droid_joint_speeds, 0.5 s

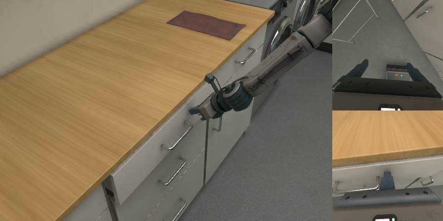R joints -43 49 98 -25 -42 105, 285 -643 811, 52 -56 -65, -73 -68 0, 0. L joints 43 0 52 0 -95 0, 724 239 900, 0 0 -100, 0 -100 0, 110. Torso joints 887. Camera 486 177 1534, -10 -76 -65, -99 16 -4

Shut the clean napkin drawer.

[0.08, 0.03, -0.08, 0.08, 0.05, -0.06, 1.00, 0.00, 0.00, 0.01, 0.00, 0.00, 0.00, 0.00, 0.000]
